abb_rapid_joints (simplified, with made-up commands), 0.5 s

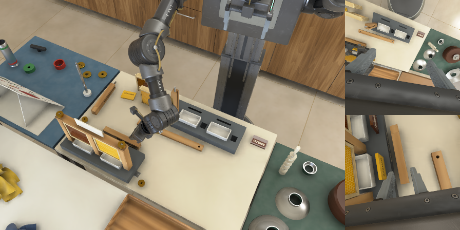R joints 80 6 -135 59 -76 0 67, 548 -319 102, -7 -55 -83, -99 12 1, 34. L joints 143 7 -91 119 -63 47 -147, 317 19 579, 0 0 -100, 0 100 0, 110. Torso joints 903. Base. Camera 1123 95 1210, -54 -22 -82, -36 93 -1
T_ROB_R: MoveAbsJ [79.5,5.7,-135.4,59.4,-75.5,-0.3,66.7], v10, fine, tool0;
T_ROB_R: g_MoveTo 34.3;
T_ROB_L: MoveAbsJ [142.7,7.3,-91.1,119.3,-63.1,47.0,-146.6], v10, fine, tool0;
T_ROB_L: g_MoveTo 110.0;
Set_torso [902.8];
Set_base [0.0,0.0,0.0];

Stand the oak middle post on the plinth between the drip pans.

T_ROB_R: MoveAbsJ [77.6,4.6,-137.0,55.0,-74.6,-0.1,64.4], v40, fine, tool0;
Set_base [-0.1,0.0,0.0];
